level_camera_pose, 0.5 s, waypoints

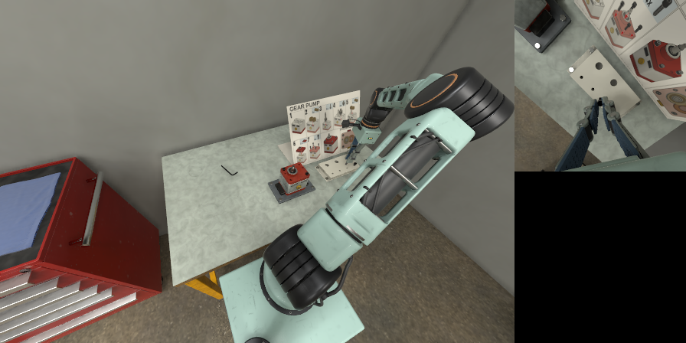R 428 564 561, 0 100 1, 7 -1 100, 10. Base. Camera 662, 0 76 65, 100 0 0
R607641390500600501507499600010 B500500500

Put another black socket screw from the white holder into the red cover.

R570623382499600500449499586000
